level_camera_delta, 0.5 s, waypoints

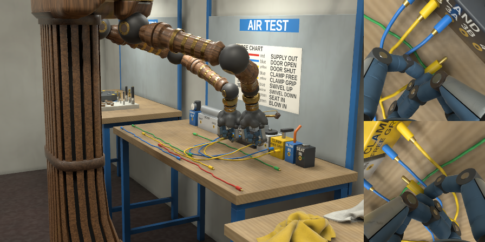R 343 557 2174, 15 97 17, -87 21 -44, 0, tips 0 35 115, 11 1 157, 0 -7 140, -11 1 157. L 243 587 2406, 4 93 37, 89 -21 41, 0, tips 0 -35 115, 12 -2 157, 0 6 140, -12 -2 157. Base. Camera 628, 0 20 98, 100 0 0

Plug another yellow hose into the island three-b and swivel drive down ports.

R500500500t500500505i492500494m500494491r508500494 L525515518496497506500t500502503i494500496m500504494r506500496 B500500500
